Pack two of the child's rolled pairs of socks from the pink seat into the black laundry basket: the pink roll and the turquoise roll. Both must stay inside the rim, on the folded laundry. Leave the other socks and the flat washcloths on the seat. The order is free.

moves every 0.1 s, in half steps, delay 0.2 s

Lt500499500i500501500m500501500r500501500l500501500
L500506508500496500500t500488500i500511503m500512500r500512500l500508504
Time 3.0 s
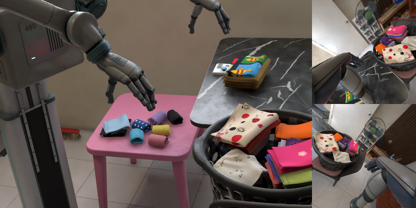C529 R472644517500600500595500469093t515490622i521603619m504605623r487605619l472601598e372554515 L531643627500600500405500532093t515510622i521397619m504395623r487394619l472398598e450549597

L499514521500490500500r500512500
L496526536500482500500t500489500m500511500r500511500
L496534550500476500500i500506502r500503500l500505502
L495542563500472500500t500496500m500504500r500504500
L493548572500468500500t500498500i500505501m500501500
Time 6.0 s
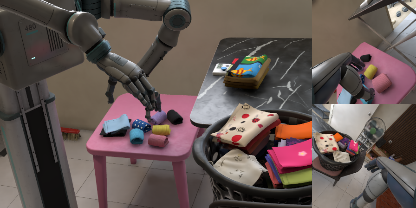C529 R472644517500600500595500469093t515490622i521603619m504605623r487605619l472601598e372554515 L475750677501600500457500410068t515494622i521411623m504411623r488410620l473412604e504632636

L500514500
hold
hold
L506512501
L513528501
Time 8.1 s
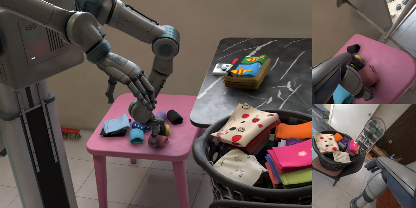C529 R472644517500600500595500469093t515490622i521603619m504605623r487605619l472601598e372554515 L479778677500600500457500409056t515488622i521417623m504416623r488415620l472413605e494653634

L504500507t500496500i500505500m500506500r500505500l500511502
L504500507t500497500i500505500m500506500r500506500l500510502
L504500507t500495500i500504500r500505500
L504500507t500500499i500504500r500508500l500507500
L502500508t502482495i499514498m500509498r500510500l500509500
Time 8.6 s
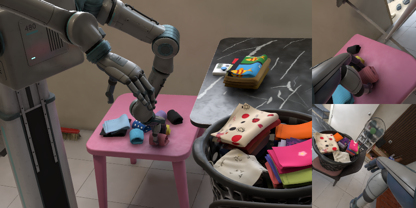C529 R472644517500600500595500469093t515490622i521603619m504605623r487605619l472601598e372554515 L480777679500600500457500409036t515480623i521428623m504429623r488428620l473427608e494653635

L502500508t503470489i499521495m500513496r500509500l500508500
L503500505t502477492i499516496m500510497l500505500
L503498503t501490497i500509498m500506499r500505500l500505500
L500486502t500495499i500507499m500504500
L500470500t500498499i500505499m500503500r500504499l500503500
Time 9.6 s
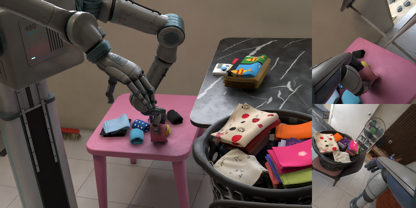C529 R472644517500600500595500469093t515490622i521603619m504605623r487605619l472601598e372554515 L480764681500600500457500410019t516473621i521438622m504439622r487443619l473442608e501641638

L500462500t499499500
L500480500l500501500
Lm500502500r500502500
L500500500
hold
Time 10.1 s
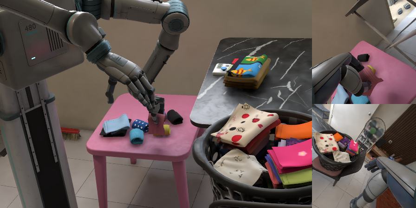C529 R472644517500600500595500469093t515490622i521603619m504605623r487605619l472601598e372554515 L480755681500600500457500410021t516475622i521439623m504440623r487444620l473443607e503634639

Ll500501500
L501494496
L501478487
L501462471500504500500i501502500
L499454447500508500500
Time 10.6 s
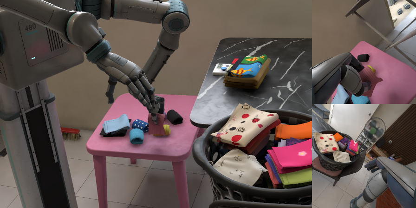C529 R472644517500600500595500469093t515490622i521603619m504605623r487605619l472601598e372554515 L480753680500600500457500410021t516475622i520439623m504440623r487445620l473444607e504632639

L502452425500510500500
L503452413500512500500r500501500
L504452406500512500500
L505454402500514500500
L504454400500516500500
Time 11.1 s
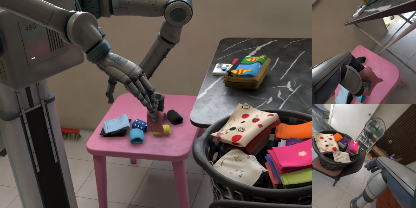C529 R472644517500600500595500469093t515490622i521603619m504605623r487605619l472601598e372554515 L480740660499600500449500414021t516475622i522439622m504441623r487445620l473444607e507620626

L505456402500516500500
L507456402500516500500
L509456401500516500500
L511456401500516498500
L511456403500518500500
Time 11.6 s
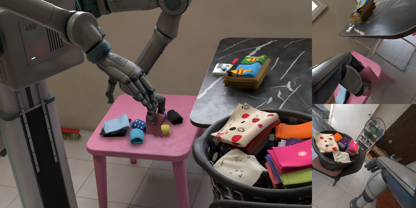C529 R472644517500600500595500469093t515490622i521603619m504605623r487605619l472601598e372554515 L482728633499600500437500422021t516475622i522439622m504441623r487445620l473444607e504606609

L512454404500520500500
L514450406500522500500t499497500
L516448407498524500500
L519446411498524500500i500502500r500501499
L522444412500526500500m500501500r500502499l500501500
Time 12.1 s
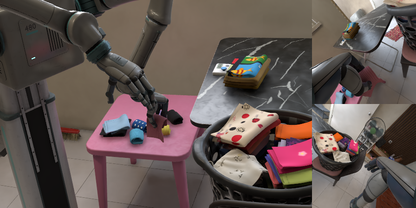C529 R472644517500600500595500469093t515490622i521603619m504605623r487605619l472601598e372554515 L485714607500600500424500436021t516476622i522439622m504441623r487445620l473444607e497589600

L524440414500530500500t499496499i500502499m500502500
L527440415500532500500
L529438419498534500500
L532440422498534500500
L534446428500534500500
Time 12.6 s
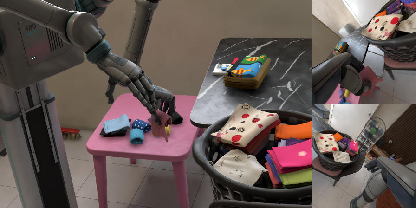C529 R472644517500600500595500469093t515490622i521603619m504605623r487605619l472601598e372554515 L491698584499600500409499459019t516475622i522440622m504442623r487447619l473445607e488572601

L536452429500536498500
L539458433500536498500
L540462437500534500500
L542470438498534500500
L547478439498534500500
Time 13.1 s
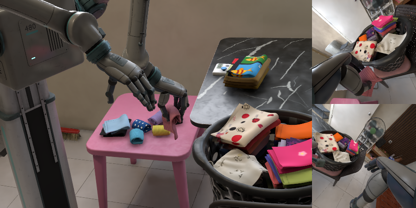C529 R472644517500600500595500469093t515490622i521603619m504605623r487605619l472601598e372554515 L501685565500600501400500491019t516475622i522440622m504442623r487447619l473445607e482563605

L550488442500534500500
L554496442500534500500
L556504443498534500500
L560512444498536500500
L563522447498536500500
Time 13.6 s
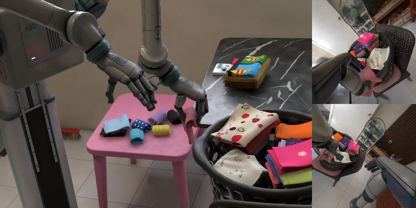C529 R472644517500600500595500469093t515490622i521603619m504605623r487605619l472601598e372554515 L514682548500600500403500523019t516475622i522440622m504442623r487447619l473445607e485565606

L566528451500534500500
L569534452500534500500
L566538457498534500500
L560540467498532500500
L546544478498526499500
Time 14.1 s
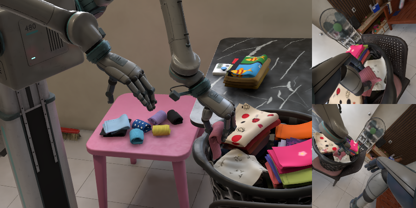C529 R472644517500600500595500469093t515490622i521603619m504605623r487605619l472601598e372554515 L532690535499600501415499553019t516475622i522440622m504442623r487447619l473445607e492577602

L523550492498520499500
L500552508498514500500
L482544519
L477534522500502500500i499502500
L478526518
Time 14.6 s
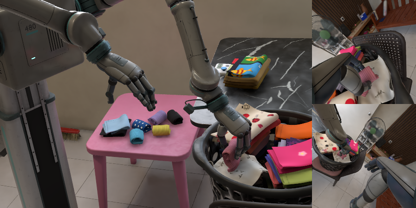C529 R472644517500600500595500469093t515490622i521603619m504605623r487605619l472601598e372554515 L536702534500600500425500566019t515475622i522440622m504442623r487447619l473445607e498588604

L482518513
L492510508
hold
L498500500
hold
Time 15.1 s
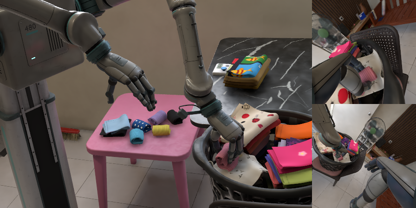C529 R472644517500600500595500469093t515490622i521603619m504605623r487605619l472601598e372554515 L533706537500600500426500567019t515475622i521440622m504442623r487447619l473445607e500591607

L501500498t500497500m500499500r500499500l499499500
L505500495t500502500i500494501m500492501r500490502l498492501
L506498492t500509500i500483501m500481500r500477501l498479500
L510496491t500512500i500483501m500478500r500474500l500475499
L512492491t500511499i500484499r501483499l501482498
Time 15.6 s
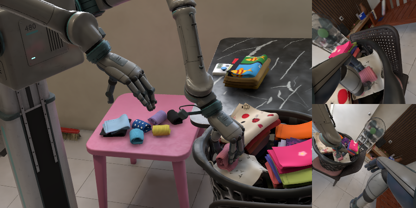C529 R472644517500600500595500469093t515490622i521603619m504605623r487605619l472601598e372554515 L533706536500600500426500567030t515478623i521433623m504434624r487437621l471436608e500591606

L509484494t500506499i500491499m500492499r501490499l502491498
L505468497l501495499
L502450500e488460509
L499436511e484448518
L491430537e483436541
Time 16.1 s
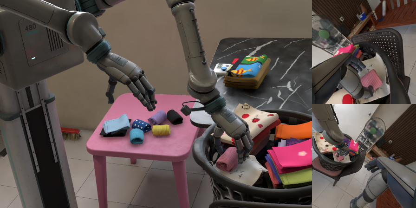C529 R472644517500600500595500469093t515490622i521603619m504605623r487605619l472601598e372554515 L535699535500600500426500567056t515488622i521417623m504417623r488417620l473416606e498586605

L485432565e485434565
L482452587
L479472600
L476488603
L474494605
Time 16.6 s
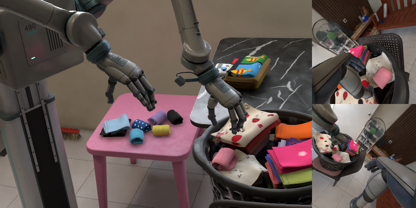C529 R472644517500600500595500469093t515490622i521603619m504605623r487605619l472601598e372554515 L532685553500600500426500567056t515488622i521417623m504417623r488417620l473416606e495572624

L474502605
L474508603
L476512603
L475516601
L476520594500498500500e467500566
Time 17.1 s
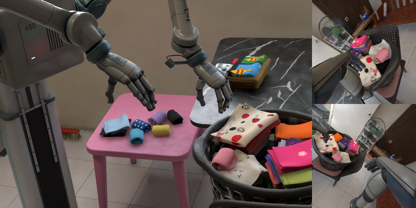C529 R472644517500600500595500469093t515490622i521603619m504605623r487605619l472601598e372554515 L526685581500600500426500567056t515488622i521417623m504417623r488417620l473416606e491571652

L477520590e470478522
L476522588500496502500e476464487
L476524588e485468479
L473528591502496501500e488478486
L468528594500494500500e493488496
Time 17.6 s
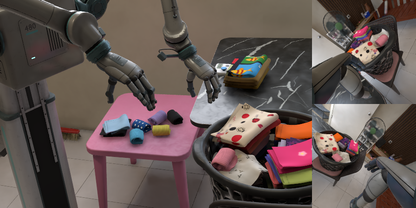C529 R472644517500600500595500469093t515490622i521603619m504605623r487605619l472601598e372554515 L520691606500600500424500565056t515488622i521417623m504417623r488417620l473416606e484567659

L462528596500494500500e496496501
L458528591500492502500e505502497
L454530590500490502500e517508484
L450532591500488500500e530518472
L447532585502486500500e540530472
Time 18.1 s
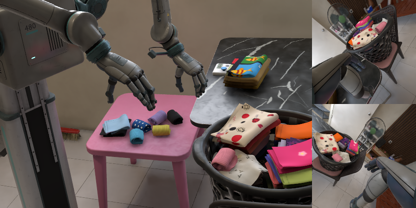C529 R472644517500600500595500469093t515490622i521603619m504605623r487605619l472601598e372554515 L510698631500600499420500560056t515488622i521417623m504417623r488417620l473416606e484566657

L441534580502484500500e548544476
L437536577500482500500e544558493
L436538573500482500500e529564524
L431540571500478500500e514566550
L430544567500476500500e503570563
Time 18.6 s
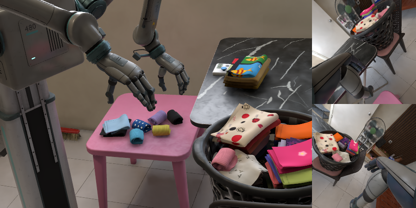C529 R472644517500600500595500469093t515490622i521603619m504605623r487605619l472601598e372555515 L494708653500600499412500547056t515488622i521417623m504417623r488417620l473416606e494579655

L429548563502476500500
L428550559502476501500
L428554557500474502500
L428558557500474500500
L431560554500476500500
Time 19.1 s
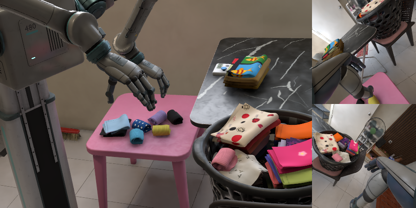C529 R472644517500600500595500469093t515490622i521603619m504605623r487605619l472601598e372554515 L475721671500600499403500525056t515488622i521417623m504417623r488417620l473416606e493600672

L432564552500476500500
L434566549502474501500
L435568547502476501500
L444572541502480500500
L454572532500482500500
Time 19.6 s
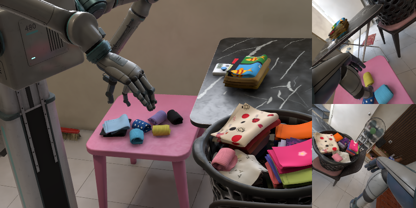C529 R472644517500600500595500469093t515490622i521603619m504605623r487605619l472601598e372554515 L457738685500600499400500503056t515488622i521417623m504417623r488417620l473416606e481623685

L470564520500488502500
L488550509
L499532502e489526497
hold
hold
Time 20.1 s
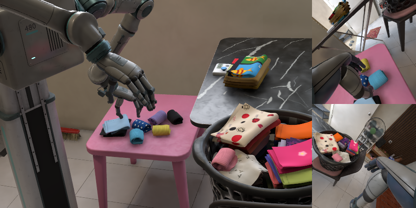C529 R472644517500600500595500469093t515490622i521603619m504605623r487605619l472601598e372554515 L450754690500600499400500494056t515488622i521417623m504417623r488417620l473416606e471636688

L500498500
Lt500501500i500499500m500498500r500498500l500498499
L504508499t500510500i500490499m500490500r500490500l500492497
L512520497
L517540496l499494498
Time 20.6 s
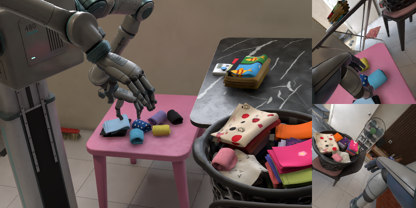C529 R472644517500600500595500469093t515490622i521603619m504605623r487605619l472601598e372554515 L450755690500600500400500494062t515491622i521414622m504414623r488414620l473413605e471636688

L519560495500498500500i500498500
L514568497
L506564499502500500500
L502554500
L500544500
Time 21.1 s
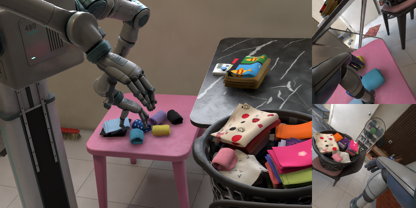C529 R472644517500600500595500469093t515490622i521603619m504605623r487605619l472601598e372554515 L454769689500600500400500493076t515498622i521407622m504407623r488407620l472407603e465646686

L500532500
L500524500
L500514500
hold
hold
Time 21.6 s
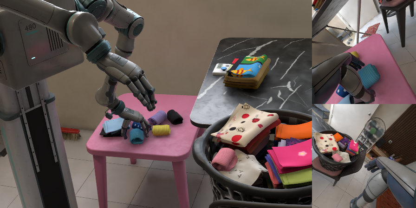C529 R472644517500600500595500469093t515490622i521603619m504605623r487605619l472601598e372554515 L454778689500600500400500493076t515498622i521407622m504407623r488407620l472407603e460652685

Li500503500m500502500l500501500
Lt500489500i500518501m500512500r500511500l500510503
L502500501m500512500l500509503
L506500501t500490500i500515500m500512500r500510500l500505502
L508500500t500494500i500505500m500512500r500511500l500505502
L508500500t500495500i500505500m500510500r500512500l500508502
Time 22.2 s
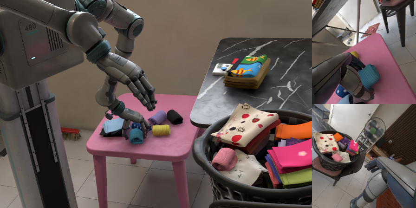C529 R472644517500600500595500469093t515490622i521603619m504605623r487605619l472601598e372554515 L454778689500600500400500493053t515489622i521423623m504418623r488416620l472415605e461652685

L508500500t500494500i500504500m500505500r500505500l501511502
L508500500t500492500m500503500r500505499l501505501
L508500500t500499500i501500500m501500500r500505500l500507500
L508500500t501489498i500508499m501505499r500508500l500508500
L508500500t502475492i499517497m500511498r500508500l500509500
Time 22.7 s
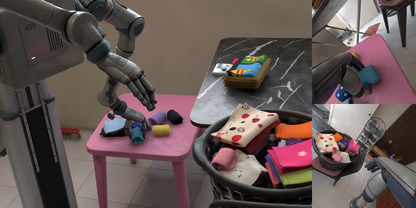C529 R472644517500600500595500469093t515490622i521603619m504605623r487605619l472601598e372554515 L456778689500600500400500493036t515480622i521429623m504429623r488428619l473425608e462651684

L506500501t503468488i499521495m500513497l500507500
L504498501t502479492i500515496r500506500l500506500
L502486501t501490497i500511498m500505499r500506500l500506500
L500470500t500495499i500508499m500503500r500506500l500505500
L500450500t500497500i500507499r500505500l500504500
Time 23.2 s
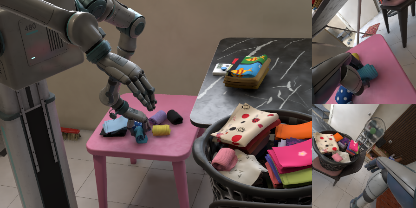C529 R472644517500600500595500469093t515490622i521603619m504605623r487605619l472601598e372554515 L458777689500600500400500493014t516467619i521438622m504439621r488438620l473437608e463650685

L500438500t499498500m500503500r500504500l500504500
L500432502t499498500i500505499m500503500r500504500l500504500
L500432502t499498500
L500444500t499498500m500502500
L500460500t499498500i500503499l500501500
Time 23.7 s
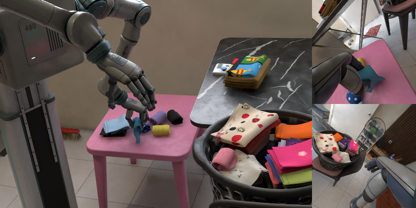C529 R472644517500600500595500469093t515490622i521603619m504605623r487605619l472601598e372554515 L458762689500600501400500493017t516472621i521440622m504441622r488445620l473444607e471638687

L500480500r500502499
Lt500498500l500501500
Lm500501500
hold
hold
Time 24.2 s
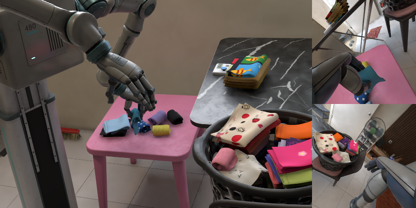C529 R472644517500600500595500469093t515490622i521603619m504605623r487605619l472601598e372554515 L458755689500600500400500493018t515474622i522440622m504442623r488447619l473445607e474634687

L508480498500496498500
L518458498500492498500t500498500
L535442500500488500500
L551430500500482500500i499502500
L563424497500476500500
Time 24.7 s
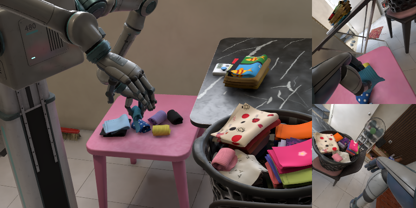C529 R472644517500600500595500469093t515490622i521603619m504605623r487605619l472601598e372554515 L461749689501600500401501489019t515475622i522440622m504442623r488447619l473445607e479627685

L573418494500472500500
L574420492500472500500t500496499m500502500r500501500l500501500e542402455
L576420490500472500500i500503499e531398451
L575422488500472500500e525398442
L574424482500472500500r500501500
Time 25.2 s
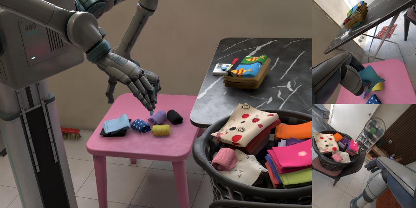C529 R472644517500600500595500469093t515490622i521603619m504605623r487605619l472601598e372554515 L479728687500600500406500466018t514475623i521441622m504442623r488447619l473446607e491602674

L576426475500472500500e513404420
L578428466500472500500e504408415
L575436455502474500500r500501500
L573438445502476500500
L569442436500478500500
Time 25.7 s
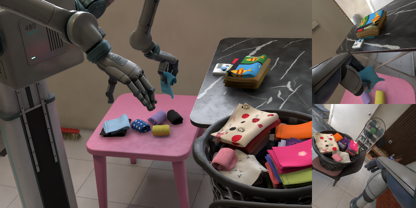C529 R472644517500600500595500469093t515490622i521603619m504605623r487605619l472601598e372554515 L500708680500600500418500443018t514475622i521442622m504443623r488448620l473446607e493576653

L563448429500478500500
L559454420500482500500
L551458413500484500500
L544462409500488500500
L537466407500490500500e457486375
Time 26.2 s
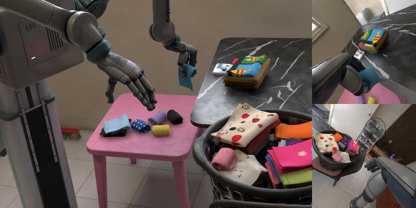C529 R472644517500600500595500469093t515490622i521603619m504605623r487605619l472601598e372554515 L517694660500600500430501429017t514475622i521442622m504443623r487448620l473446607e487562626

L530470406e450494382
L525474407500496500500e446498398
L522476404500498498500e455492441
L520478398e469482489
L520478396
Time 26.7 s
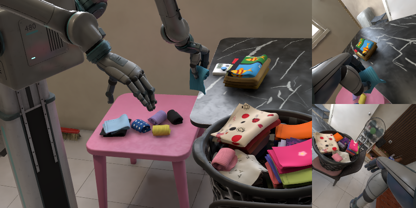C529 R472644517500600500595500469093t515490622i521603619m504605623r487605619l472601598e372554515 L524685634500600501434501425017t514475622i521442622m504443623r487448620l473446607e474559599

L517480395500500502500
L517480393500502502500
L517482393498504500500
L517484393498506500500e501508485
L517486393500506500500e500514475
